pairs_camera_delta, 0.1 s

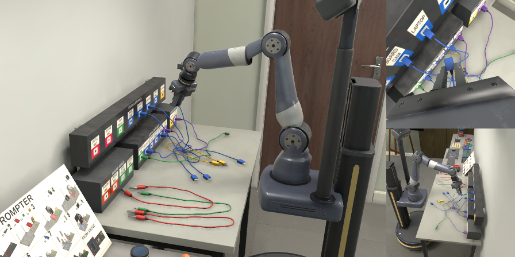R -72 -110 1860, -33 70 64, 75 -21 62, 19. Base. Camera 758, 3 -94 -34

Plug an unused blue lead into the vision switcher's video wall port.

position x=-24 y=+39 z=+22 rotation rx=+0.1 ry=-17.0 rz=-5.9 grip=-19
